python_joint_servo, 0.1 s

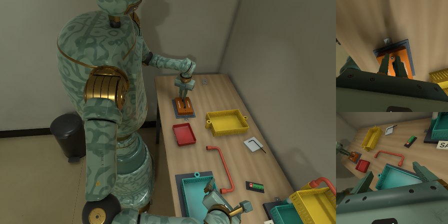R joints 4 63 0 87 -89 77 -73, 449 -417 176, 42 68 -61, 68 -68 -29, 110. L joints 15 32 -28 116 86 -135 -25, 355 231 58, 0 -1 -100, 91 -41 0, 17. Torso joints 389. Base. Camera 204 -670 861, 5 68 -73, 100 -1 7
right.servo_j([0.062, 1.106, -0.005, 1.527, -1.546, 1.345, -1.282])
right.gripper.move(0.110)
left.servo_j([0.259, 0.557, -0.488, 2.027, 1.496, -2.361, -0.442])
left.gripper.move(0.017)
torso.move(0.389)
base.move(0.000, 0.000, 0.000)

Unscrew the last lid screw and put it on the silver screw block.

left.servo_j([0.269, 0.571, -0.504, 2.023, 1.498, -2.339, -0.945])
